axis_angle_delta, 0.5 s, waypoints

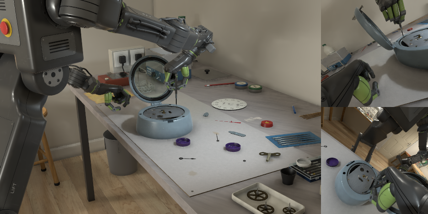R 503 -145 124, -7 5 -100, -88 47 9, 0, tips 18 36 106, 19 54 108, 7 45 62, -10 43 55, -22 42 50. L 450 79 25, 22 -29 -93, -91 29 -31, 3, tips 17 -34 107, 18 -60 107, 6 -43 74, -10 -40 66, -21 -39 59. Base. Camera -620 -997 554, 73 60 -33, 62 -78 -4

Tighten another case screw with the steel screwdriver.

right position: 0.0 -0.2 -0.1; rotation: -0.99 -0.13 -0.05 0.5; thumb: 0.1 0.5 -0.3; index: 0.0 -0.5 -0.4; middle: 0.0 0.0 0.0; ring: 0.0 0.0 0.0; little: 0.0 0.0 0.1
left position: 0.0 -0.1 0.0; rotation: 0.98 -0.08 -0.20 0.1; gripper: 0.3; thumb: 0.0 0.0 0.0; index: 0.0 0.0 0.0; middle: 0.0 0.0 -0.1; ring: 0.0 0.0 0.0; little: 0.0 0.0 0.0
base: 0.0 0.0 0.0
